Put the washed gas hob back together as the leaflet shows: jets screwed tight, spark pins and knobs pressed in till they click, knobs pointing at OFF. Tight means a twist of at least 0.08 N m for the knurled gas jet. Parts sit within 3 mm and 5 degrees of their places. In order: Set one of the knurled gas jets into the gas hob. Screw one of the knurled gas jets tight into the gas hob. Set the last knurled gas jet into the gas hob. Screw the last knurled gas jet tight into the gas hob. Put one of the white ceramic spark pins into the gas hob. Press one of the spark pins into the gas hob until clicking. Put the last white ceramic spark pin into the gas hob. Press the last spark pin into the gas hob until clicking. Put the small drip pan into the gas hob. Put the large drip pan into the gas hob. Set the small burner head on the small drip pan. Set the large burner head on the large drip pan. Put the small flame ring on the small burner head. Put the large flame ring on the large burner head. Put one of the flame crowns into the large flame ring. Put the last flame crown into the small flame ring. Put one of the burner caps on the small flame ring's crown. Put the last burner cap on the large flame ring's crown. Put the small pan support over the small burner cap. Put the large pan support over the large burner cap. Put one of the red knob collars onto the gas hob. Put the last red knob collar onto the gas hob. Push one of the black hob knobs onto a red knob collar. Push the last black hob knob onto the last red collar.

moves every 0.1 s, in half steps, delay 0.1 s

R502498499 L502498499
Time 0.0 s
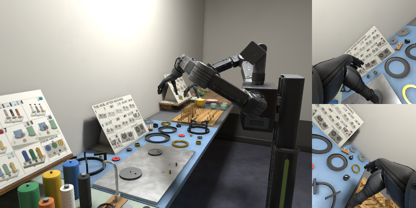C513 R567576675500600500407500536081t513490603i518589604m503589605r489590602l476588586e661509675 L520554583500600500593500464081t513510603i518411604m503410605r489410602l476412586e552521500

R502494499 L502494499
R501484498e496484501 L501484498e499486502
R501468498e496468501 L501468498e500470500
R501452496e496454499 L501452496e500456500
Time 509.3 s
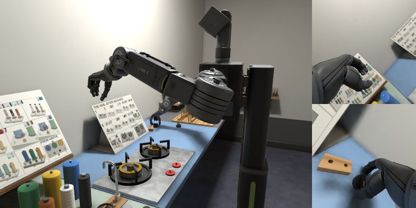C513 R501632681500600499414500551051t513507605i519571605m505571605r492534556l482533550e575549636 L451535459472594520576535445022t513478604i520444605m505444605r492466555l482467550e535526390

hold
hold
Rt500502500i500498500m500497500
Rt500504500i500496500m500495500
Rt500504500i500495500m500495500
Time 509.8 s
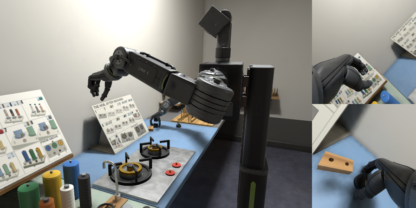C513 R501633681500600500414500551048t513509605i519569605m505569605r492534556l482533550e575550635 L451535458472594520576535445022t513478604i520444605m505444605r492466555l482467550e535526390

Rt500504500i500495500m500495500
Rt500504500i500495500m500495500
Rt500504500i500495500m500495500
Rt500504500i500495500m500495500
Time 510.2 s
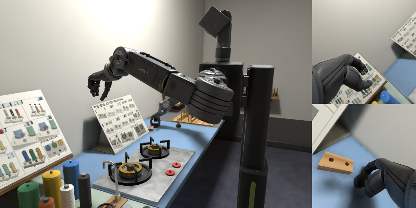C513 R501633681500600500414500551037t513514605i519563606m505562605r492534556l482533550e575550635 L451535458472594520576535445022t513478604i520444605m505444605r492466555l482467550e535526390

Rt500504500i500495500m500495500
Rt500501500i500494500m500494500
R502500499t500504499i500498499m500498499
Rt500513498i500495499m500496498r500500498l500500498
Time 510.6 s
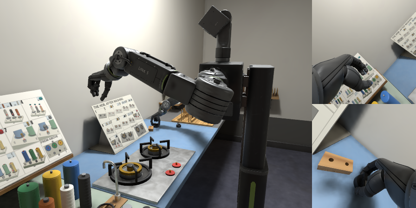C513 R501633681500600500414500551033t513513605i520559606m505558606r492534556l482533550e575550635 L451535458472594520576535445022t513478604i520444605m505444605r492466555l482467550e535526390

Rt501522495i499493498m500493497
Rt502522495i499491498m500491497r500500497l501500498
Rt502522494i499489497m500488496l501500498
R502496499r500500498
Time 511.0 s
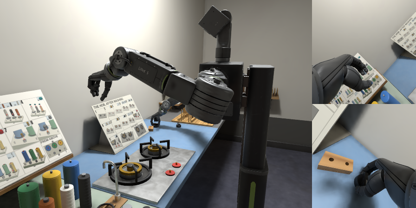C513 R501633681500600500414500551029t513517604i520559605m505559605r492534553l483533548e575550635 L451535458472594520576535445022t513478604i520444605m505444605r492466555l482467550e535526390

R502486499r499500498l500500498
R502472501r499500498l500500498
R502456501e511468511
R502448499r500500498l500500498
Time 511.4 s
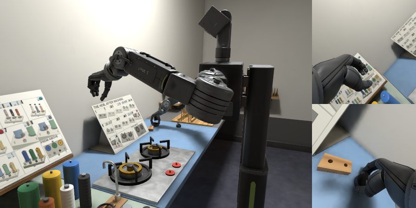C513 R501629681500600500414500551029t513517604i520559605m506559605r491534551l482533546e576547637 L451535459472594520576535445022t513478604i520444605m505444605r492466555l482467550e535526390

R502460499
R503478497
Rr500501498l500501499
hold
